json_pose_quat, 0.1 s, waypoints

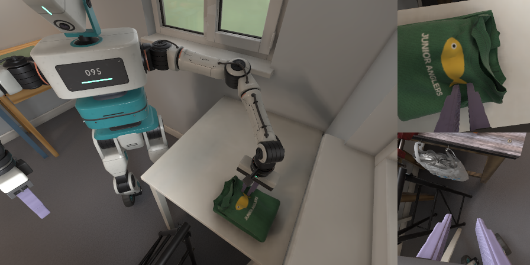R 455 -215 971, 18 0 -98, -70 -70 -13, 46. L 516 453 833, -7 -6 -100, -78 -62 9, 13. Base. Camera 793 187 1507, -67 18 -72, 27 96 -1
{"right": {"position": [0.455, -0.215, 0.971], "rotation": [0.034, -0.918, 0.387, -0.084], "gripper": 0.046}, "left": {"position": [0.516, 0.453, 0.833], "rotation": [0.040, 0.899, -0.436, -0.019], "gripper": 0.013}, "base": [0.000, 0.000, 0.000]}

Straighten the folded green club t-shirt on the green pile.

{"right": {"position": [0.454, -0.216, 0.971]}, "left": {"position": [0.516, 0.453, 0.820], "rotation": [0.037, 0.900, -0.435, -0.017]}, "base": [0.000, 0.000, 0.001]}
